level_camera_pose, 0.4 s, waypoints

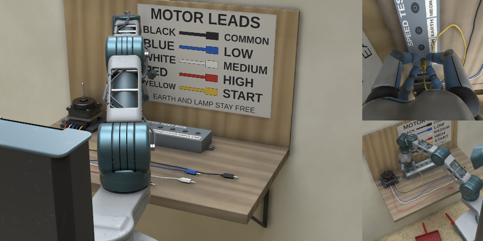R -166 646 1708, -2 100 1, -97 -1 -24, 30, tips 0 -25 158, 25 0 157, 0 25 157, -25 0 157. Camera 719, 0 37 93, 100 0 0
R458662677498600501403499476030t500500500i500500500m500500500r500500500

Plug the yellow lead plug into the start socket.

R458662677500600500403500475031i500500499
